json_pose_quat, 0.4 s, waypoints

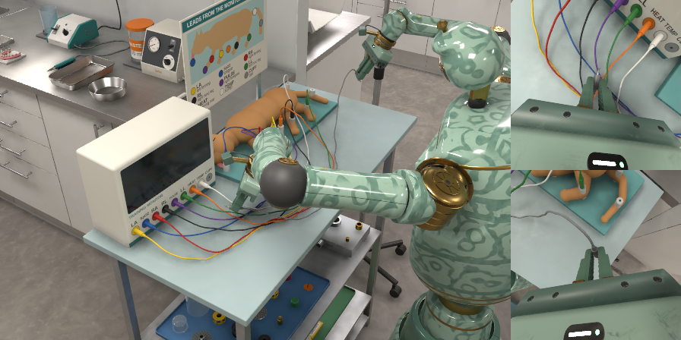R 544 -455 143, 43 23 -87, 73 -66 19, 10. L 546 263 74, 41 18 -90, 40 -92 -1, 10. Base. Camera -141 1184 1003, 46 -67 -58, -83 -55 -2
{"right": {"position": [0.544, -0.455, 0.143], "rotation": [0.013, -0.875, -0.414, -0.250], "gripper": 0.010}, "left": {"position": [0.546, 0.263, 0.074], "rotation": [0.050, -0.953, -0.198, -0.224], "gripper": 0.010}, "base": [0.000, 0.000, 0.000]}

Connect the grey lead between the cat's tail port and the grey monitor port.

{"right": {"position": [0.605, -0.451, 0.128], "rotation": [0.099, -0.866, -0.276, -0.405], "gripper": 0.000}, "left": {"position": [0.598, 0.210, 0.076], "rotation": [0.002, -0.973, -0.028, -0.229], "gripper": 0.000}}
